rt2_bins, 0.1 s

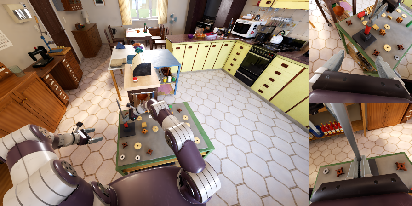R 569 131 179, 2 82 -58, 100 -2 1, 9. L 454 316 207, 47 -54 -70, -76 -65 0, 94. Base. Camera 24 -14 878, 69 -14 -71, -19 -98 0

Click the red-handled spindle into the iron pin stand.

0 128 128 126 128 128 128 255 128 128 128 128 128 128 0 128 128 128
